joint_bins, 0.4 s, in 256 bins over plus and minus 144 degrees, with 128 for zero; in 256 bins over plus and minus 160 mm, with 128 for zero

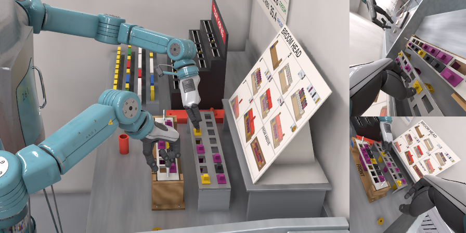R joints 71 66 -60 118 69 -66 24, 490 -264 203, 0 0 -100, 90 43 0, 9, tips 15 30 124, 16 64 125, 6 44 74. L joints 77 22 -73 67 90 -56 -59, 604 55 119, 29 0 -96, -1 100 -1, 8, tips 15 -30 124, 16 -64 126, 6 -43 73. Torso joints 321. Base. Camera 461 -1185 899, 5 85 -52, 100 -5 2

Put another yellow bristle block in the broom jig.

128 128 128 128 128 128 128 24 128 128 128 128 128 128 128 128 128 127 127 128 126 128 129 126 2 128 124 128 129 133 128 128 127 129 128 128 128 128
